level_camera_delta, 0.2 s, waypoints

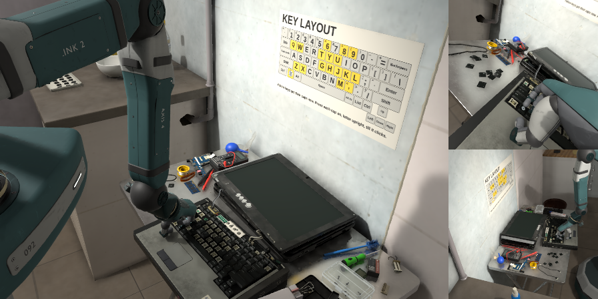R -124 669 715, -21 97 12, 74 8 67, 15, tips 17 26 106, 17 67 108, 6 43 74. Base. Camera 695, 0 51 86, 100 0 0

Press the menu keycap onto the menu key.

R500499501500501501500t500500500i500501500m500500500 B500500500
